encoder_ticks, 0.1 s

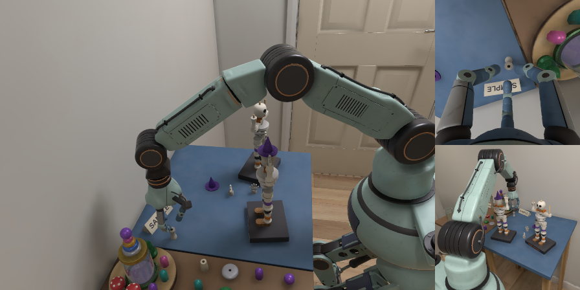R joints -20 42 70 -4 59 -12, 560 210 875, 0 0 -100, 83 55 0, 29, tips 0 -23 147, 20 11 147, -19 11 147. Torso joints 225. Base. Camera 241 736 1549, 23 -78 -59, -97 -23 -8
1820,2527,2841,2002,2721,1914,29,0,-23,147,20,11,147,-19,11,147,225,0,0,2048

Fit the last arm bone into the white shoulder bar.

1819,2534,2833,2003,2718,1915,30,0,-23,147,20,11,147,-19,11,147,225,0,0,2048
